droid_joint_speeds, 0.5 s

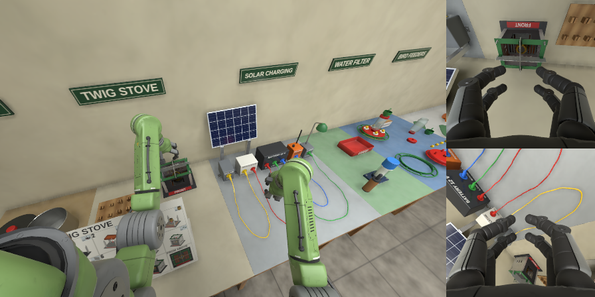R joints -10 -23 74 73 42 -122 -124, 544 -115 221, 41 7 -91, -91 9 -41, 15, tips 18 -16 146, 18 16 146, -18 15 147, -18 -16 147. L joints 19 0 75 50 45 -128 -32, 591 373 277, 36 13 -93, -50 86 -8, 50, tips 18 33 146, 18 -33 146, -18 -33 146, -18 33 146. Torso joints 820. Base. Camera 116 16 813, 73 13 -67, 18 -98 0

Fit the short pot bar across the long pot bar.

done
